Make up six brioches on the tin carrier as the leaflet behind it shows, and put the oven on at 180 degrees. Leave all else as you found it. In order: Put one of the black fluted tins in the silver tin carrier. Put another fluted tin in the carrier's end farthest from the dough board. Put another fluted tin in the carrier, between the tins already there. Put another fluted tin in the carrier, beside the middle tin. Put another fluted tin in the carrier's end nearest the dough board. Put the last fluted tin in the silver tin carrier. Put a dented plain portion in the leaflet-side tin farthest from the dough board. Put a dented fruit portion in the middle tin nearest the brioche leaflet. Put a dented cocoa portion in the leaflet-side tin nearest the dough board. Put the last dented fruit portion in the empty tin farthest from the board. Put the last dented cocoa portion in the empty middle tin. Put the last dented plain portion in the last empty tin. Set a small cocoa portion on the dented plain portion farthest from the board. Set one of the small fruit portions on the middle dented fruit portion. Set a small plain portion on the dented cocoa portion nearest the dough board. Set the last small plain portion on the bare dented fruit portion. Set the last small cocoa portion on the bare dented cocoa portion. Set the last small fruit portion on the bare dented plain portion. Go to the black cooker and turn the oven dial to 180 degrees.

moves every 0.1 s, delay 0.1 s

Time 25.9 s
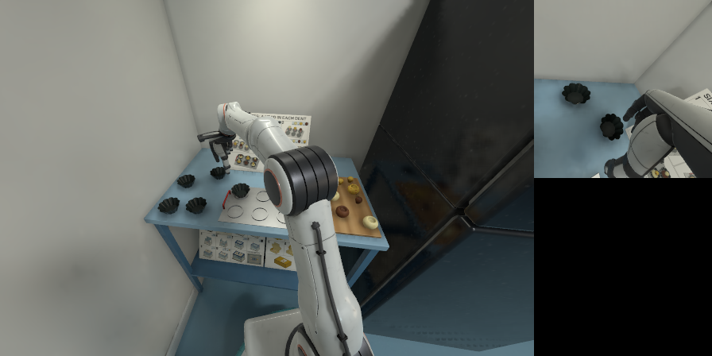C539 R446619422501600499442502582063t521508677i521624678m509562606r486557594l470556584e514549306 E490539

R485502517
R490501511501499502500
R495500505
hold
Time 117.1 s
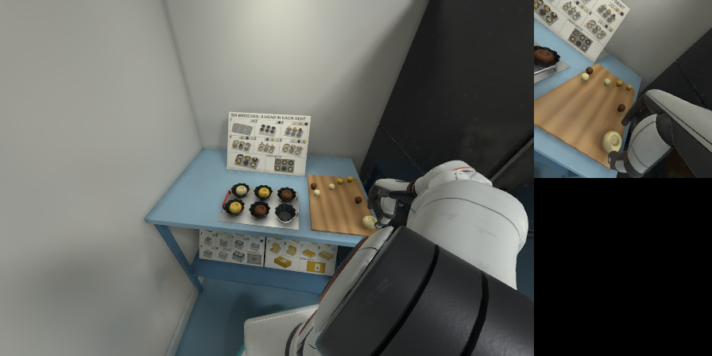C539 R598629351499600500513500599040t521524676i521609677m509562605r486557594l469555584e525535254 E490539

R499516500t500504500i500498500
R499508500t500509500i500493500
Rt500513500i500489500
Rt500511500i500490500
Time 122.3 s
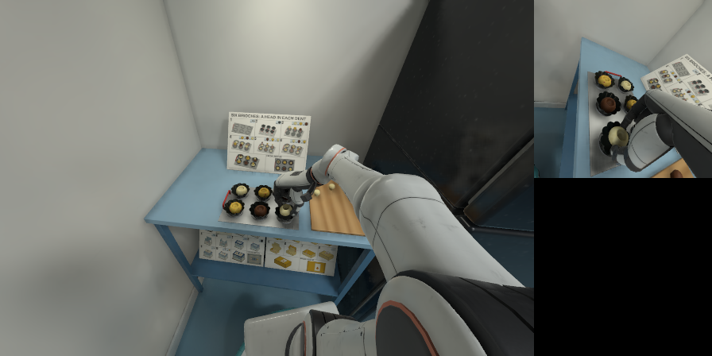C539 R520630363500600500428500569024t522536676i521599678m509563592r485559582l469559574e533535247 E490539

Rt500498500i500502500
Rt500495500i500505500m500499503r500499502l500499502
Rt500493500i500505500m500499508r500498506l501498505
Rm500500509r500499505l500499505
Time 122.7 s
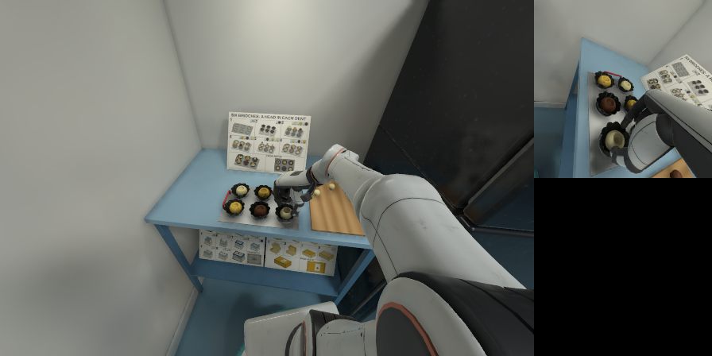C539 R520630363500600500428500569031t521531676i521604678m509562596r486558584l469557577e533535247 E490539

Rt500497500m500500508l500501504
Rt500498500m499500505r500500503l500500502
Rm499500503l500500502
Rm500500502r500500503l501500502
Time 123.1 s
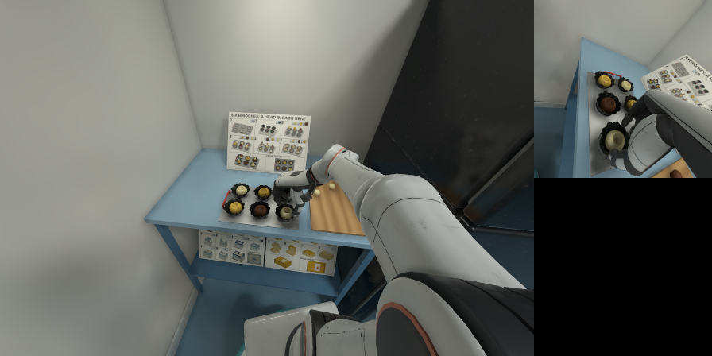C539 R520630363500600500428500569034t521528676i521605678m509562604r486558589l469557581e533535247 E490539

Rr500500503l501500502
Rr500500503l501499501
Rr500500503l500499501
R500498500i500501500
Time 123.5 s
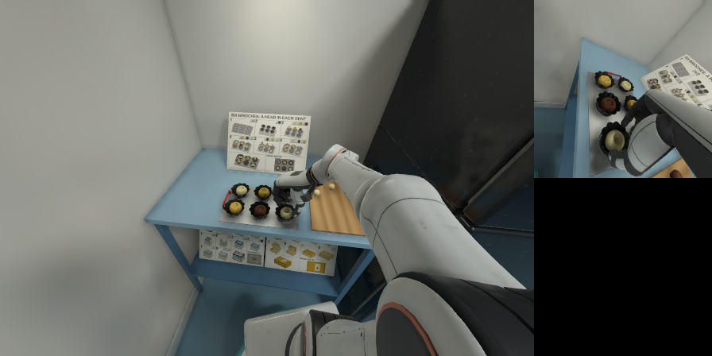C539 R520630363500600500428500569035t521527676i521605678m509562605r486558593l469557583e533535247 E490539

R500492500r500500501l501499501
R501483500t500503500i500498500l501499501
R504472504t500505500i500496500
R509467510499499500500
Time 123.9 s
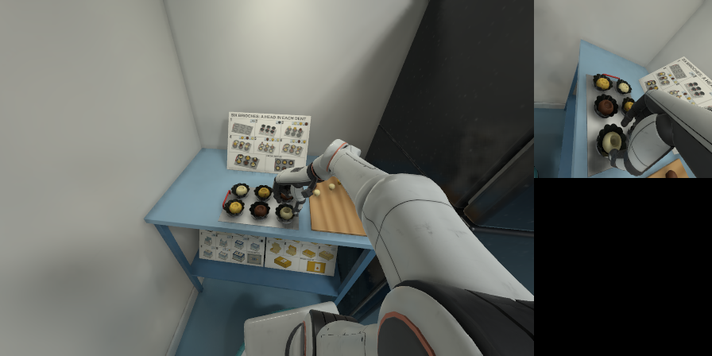C539 R520624363500600501428500569033t522529676i522605678m509562605r486557594l470556584e532535246 E490539

R518476521499497500500t500504500i500496500
R527490531499495500500t500503500
R532499536499494500500i500496500
R533503537500494500500i500499500
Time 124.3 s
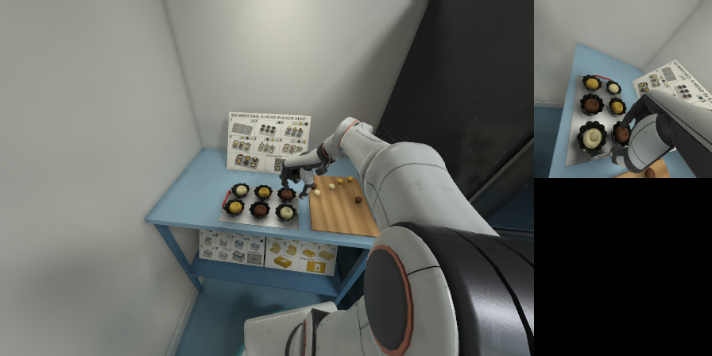C539 R529616374500600500424500565026t521534676i522601678m509562605r486557594l470556584e533534255 E490539

R533504537500495500500t500505499i500495499m500500496r500500496l501500497
R532504536500495500500t500499500i500501500m500500501r500499500l501500500
R531503535501495500500t500502500i500498500m499500500r500500499l501500500
R530503533501495500500t499498501i499501501m500500502r500500502l500500502
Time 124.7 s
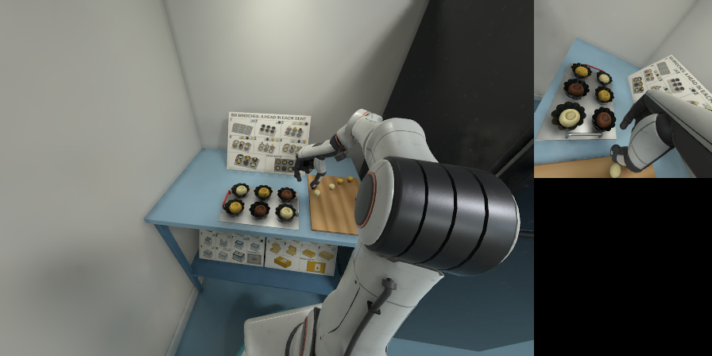C539 R543617390500600499419500558023t522536676i522598677m509562604r486557593l470556583e540535277 E490539

R527503530501496499500t500501500i500499500l500500501
R522502524501497499500t500506499i500495499m500500497r500501497l500501498
R514501516501498500500t500499500i500499500m500500501r500500501l500500501
R510500510501498500500r500500501l500500501
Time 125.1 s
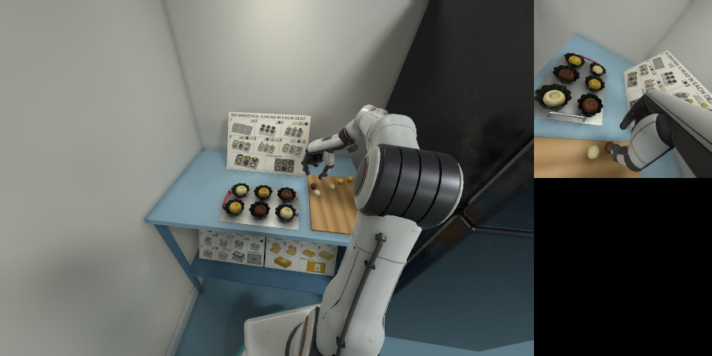C539 R554618403499600499415500553019t521539676i522596677m509562603r486557592l470556583e548541295 E490539

R505500505
hold
hold
hold
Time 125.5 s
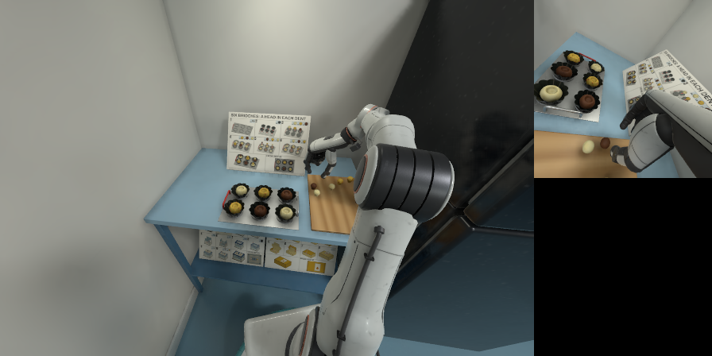C539 R556619404500600500414500552024t521535676i522598678m509561605r486557594l469556585e549542297 E490539

hold
hold
R499498498
hold
hold
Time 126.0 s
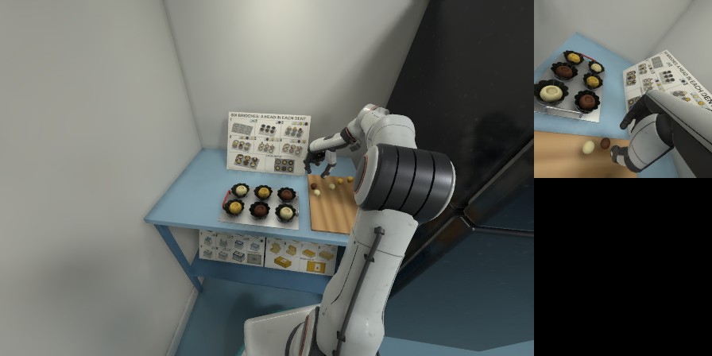C539 R555618404500600500415500552024t521535676i522598678m509561605r486557594l469556585e549542297 E490539

hold
R500502499500498500500
R500505498500494500500
R499509497500490500500
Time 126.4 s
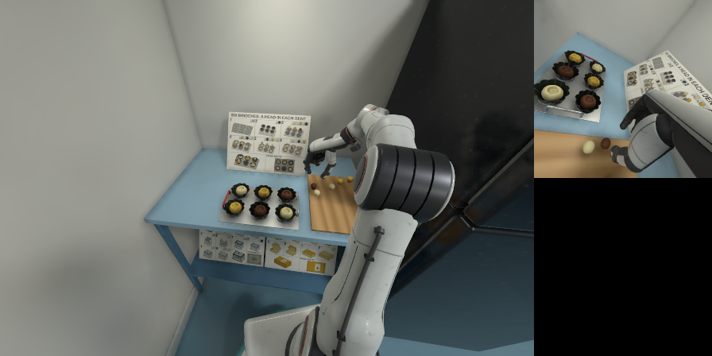C539 R555619404500600500412500548024t521535676i522598678m509561605r486557594l469556585e549543298 E490539

R499512496500487500500
R499513496500487500500
R499512497500489500500
R499517497500493500500
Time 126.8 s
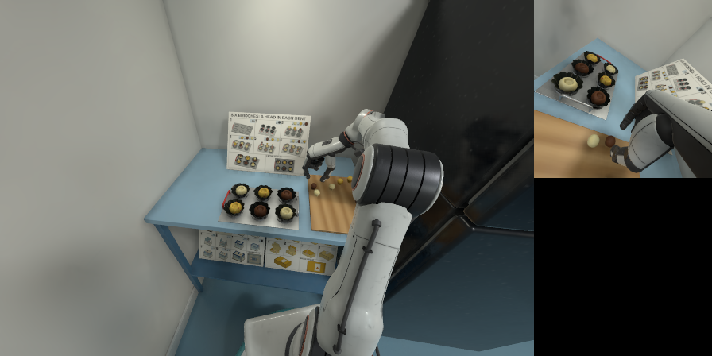C539 R555625403500600501405500531024t521535676i522598678m509561605r486557594l469556585e551545303 E490539

R499522497
R500519498
R500513498t500503500i499498500
R500506498t500508500i499492500
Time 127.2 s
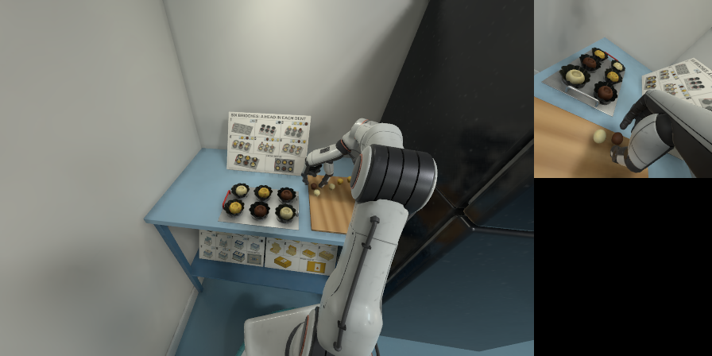C539 R555634402500600500404500529023t521535677i522598678m509561605r486557594l469556585e552547304 E490539

R500500499500500500500t500512500i500488500
Rt500511500i501488500
Rt500502499i500497499m500500499r500500499l501500499
Rt501503498i501496498m500500496r500500496l501500496
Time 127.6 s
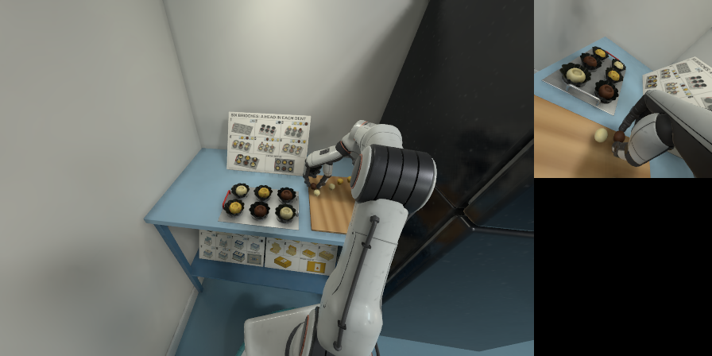C539 R555634402500600500404500529010t521544677i521589679m509561606r486557594l469556585e552547305 E490539

Rm500499495
R500497499t501507499i501494499m500500495r500500496l501501496
R500489499m500500495r500500496l501501497
R499479499m500500495r500500496l500501497
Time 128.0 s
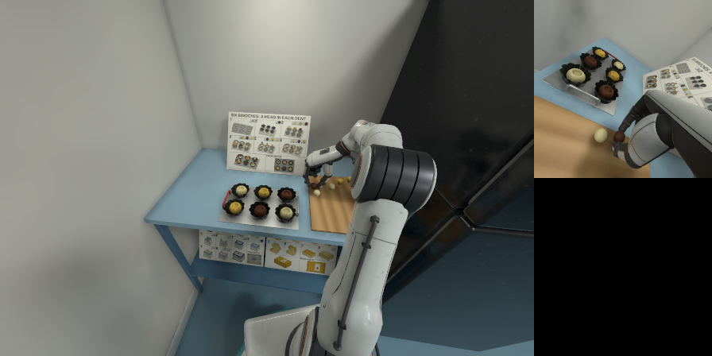C539 R555633402500600500404500529009t521544676i522588678m509562600r486557589l470556580e552547305 E490539

R497465499
R491458499m500501497r500501497l500501498
R474467497500505500500
R456482496499509500500
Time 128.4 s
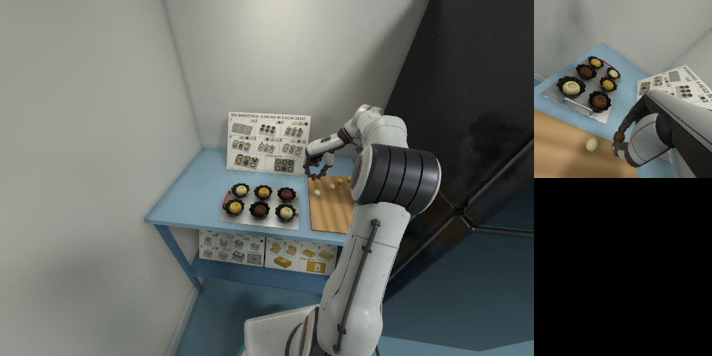C539 R552618402500600501405500530009t522545676i522587678m510562595r486558585l469558577e550545302 E490539

R447493494499510500500r499502499
R446499495500511500500
R446501495501511500500
R446501494501510500500
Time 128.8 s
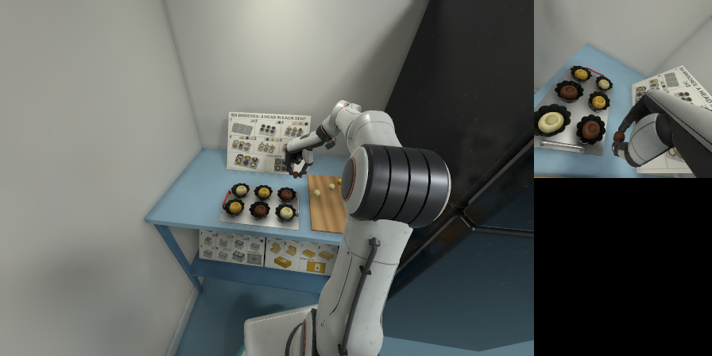C539 R526616400501600499412501547008t522545676i522587678m510563595r486559584l469558576e540538290 E490539

R446501494501510500500
R446502494501511501500
R446502494502511501500
R446501495502510501500
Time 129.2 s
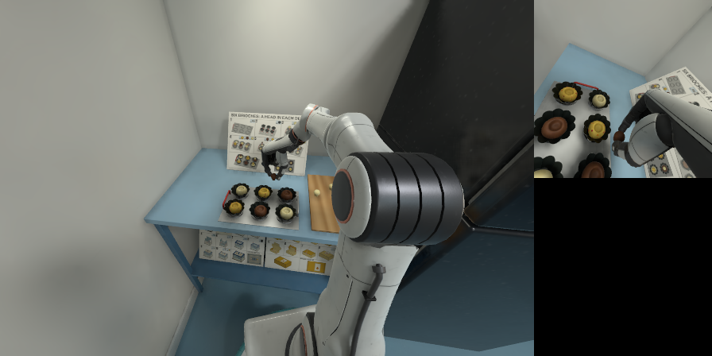C539 R505617398501600499419502559008t522545676i522587678m510563595r486559584l469558576e536536283 E490539

R446501495501510501500
R447502494501510500500
R452501495501509500500
R460500496501508501500
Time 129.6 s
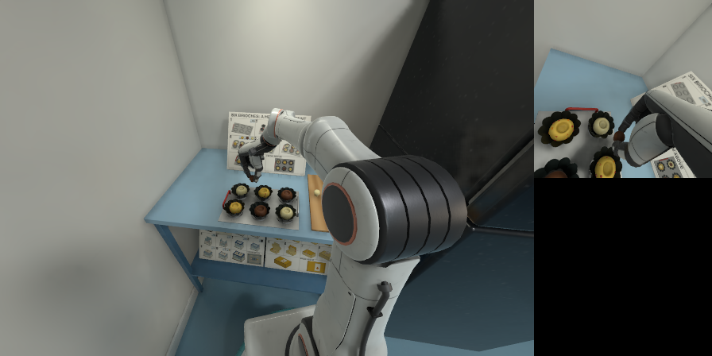C539 R482618396501600499429502570008t522545676i522587678m510563595r486559584l469558576e532535279 E490539

R471501497501506501500
R482501497502504501500
R492500498
R498499499
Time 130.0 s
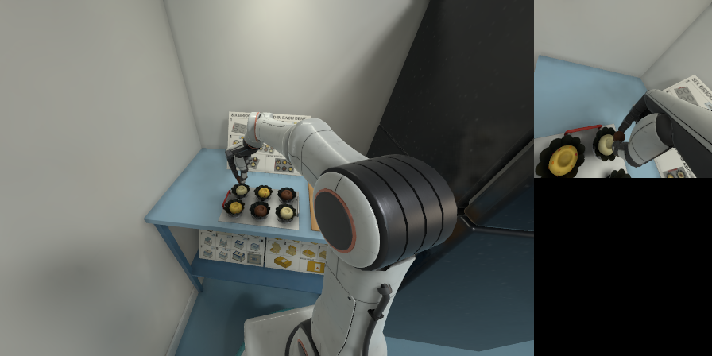C539 R471618395501600500435501576008t522545676i522587678m510563595r486559584l469558576e530535278 E490539

hold
hold
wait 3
R502499499
hold
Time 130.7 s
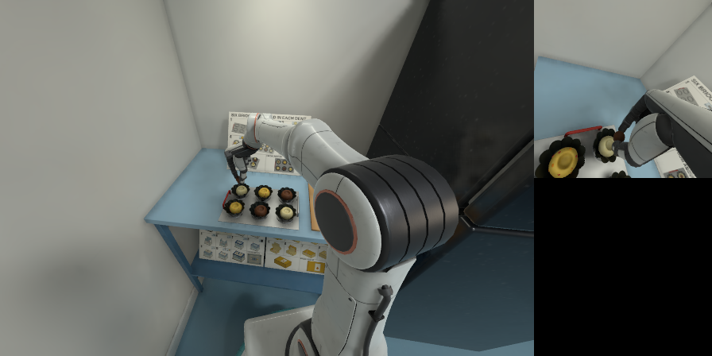C539 R471618395500600500435500576008t522545676i522587678m510563595r486559584l469558576e529535278 E490539

hold
hold
R503507501
R505514503
R504519502499500500500
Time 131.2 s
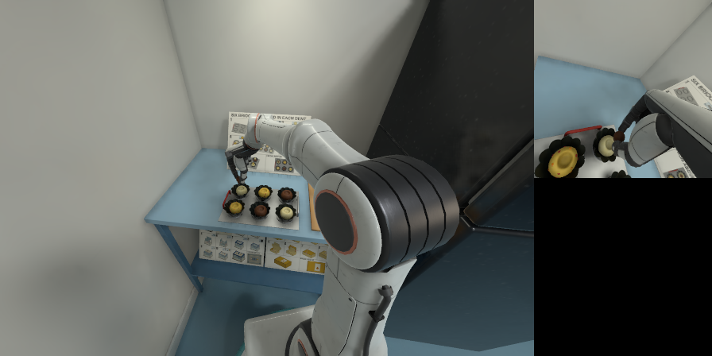C539 R471619396500600500435500576008t522545676i522587678m510563595r486559584l469558576e529535278 E490539

R502519500
R502517499
R501511500t501504499i500497499
Rt500501500i500499500
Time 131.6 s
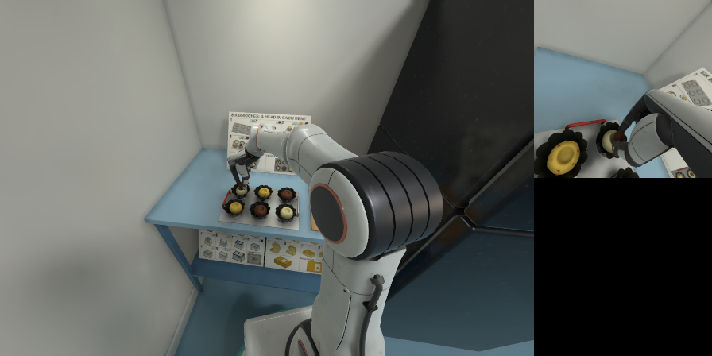C539 R472628396500600499435501576008t522545676i522587678m510563595r486559584l469558576e529536281 E490539

Rt500499500i500501500
Rt500499500i500501500
Rt500498500i500502500
R501499499t500498500i500503500
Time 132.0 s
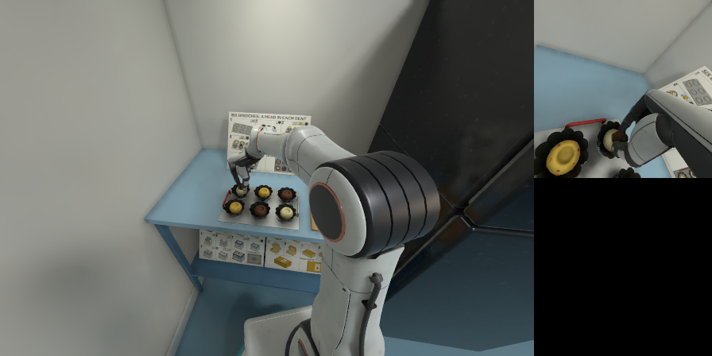C539 R472629396500600499435501576011t522543677i522588678m510563595r486559584l469558576e529536281 E490539

Rt500494500i500506500m500500502r500499502l500499501
Ri499506500m500500503r500499503l500499502
Rr500501505l500499502
Rm499500503r500501505l500500502
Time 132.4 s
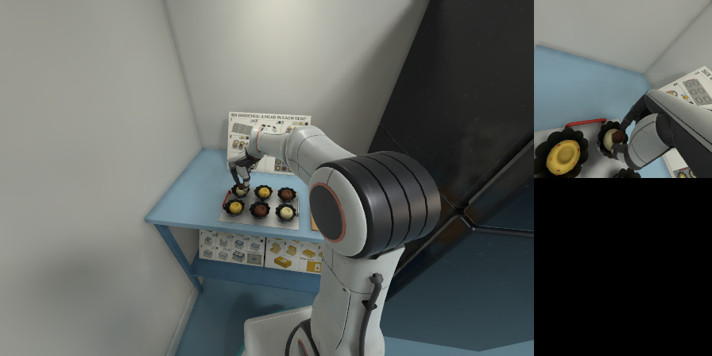C539 R472629396500600499435501576019t522538677i522594678m510563596r486558585l469557577e529536281 E490539

Rm499500503r500500503l501500502
Rm499500503r500500503l501500502
Rm500500503r500499502l500500502
Rm500500503r500499502l500500502
Rm500500503r500499502l500500502
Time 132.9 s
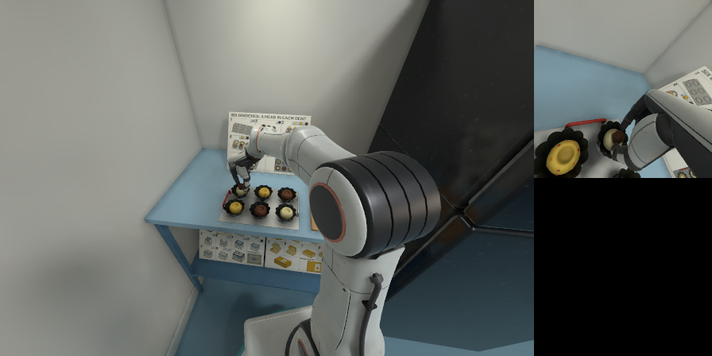C539 R472629396500600499435501576021t522537677i522596678m509562601r486559592l469557581e529536281 E490539

R501498499m500500503r500499502l501500502
R501490499m500500503
R502481500t500498500i500502500l501499501
R509470501501501501500l500499501
R519466502501502501500t500498500l500499501
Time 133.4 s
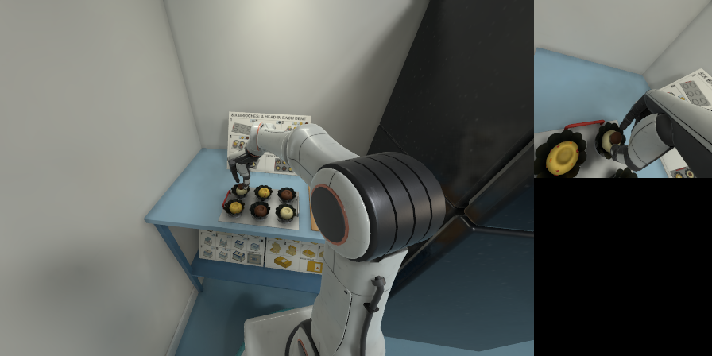C539 R472625396500600500435500576021t522537677i522597678m509562605r486557594l470556583e529536280 E490539

R534476503500504500500
R547491505499505500500
R552499506499506500500
R553500507500506500500
